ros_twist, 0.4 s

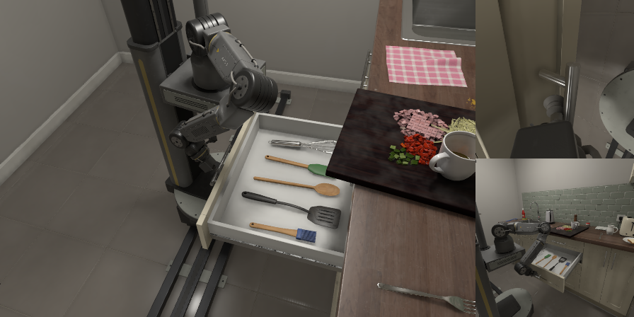R 197 -225 649, 67 2 -74, -68 -37 -63, 40. Base. Camera 676 -882 1583, -36 58 -73, 88 47 -6

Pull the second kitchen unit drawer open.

twist: {linear: {x: -0.041, y: -0.007, z: 0.001}, angular: {x: 0.00, y: 0.00, z: 0.00}}
gripper: {position: 0.040}
cmd_vel: {linear: {x: 0.000, y: 0.000}, angular: {z: 0.000}}
